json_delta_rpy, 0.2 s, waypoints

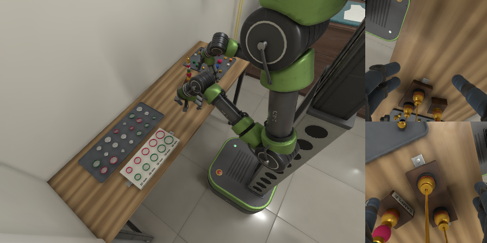R 427 -108 914, 0 1 -100, -95 32 0, 126, tips 0 -74 146, 12 73 147, -12 73 147. L 376 144 936, 10 -25 -96, 93 37 0, 71, tips 0 45 145, 12 -43 146, -12 -43 147. Base. Camera 29 603 1629, 38 -42 -82, -82 -57 -8

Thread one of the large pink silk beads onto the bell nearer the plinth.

{"right": {"position": {"x": 0.0, "y": 0.0, "z": 40.0}, "rotation": {"roll": 0.2, "pitch": -0.2, "yaw": -0.8}, "grip": 0.86, "thumb": {"thumb_x": 0.0, "thumb_y": 11.1, "thumb_z": -0.2}, "index": {"index_x": 0.0, "index_y": -11.9, "index_z": 0.0}, "middle": {"middle_x": 0.0, "middle_y": -10.9, "middle_z": 0.0}}, "left": {"position": {"x": 0.2, "y": 0.2, "z": -0.1}, "rotation": {"roll": 0.0, "pitch": 0.2, "yaw": -0.5}, "grip": 0.57, "thumb": {"thumb_x": 0.0, "thumb_y": -0.3, "thumb_z": -0.1}, "index": {"index_x": 0.0, "index_y": 0.3, "index_z": 0.0}, "middle": {"middle_x": 0.0, "middle_y": 0.1, "middle_z": -0.1}}, "base": {"forward": 0.0, "left": -0.7, "turn_left": 0.0}}
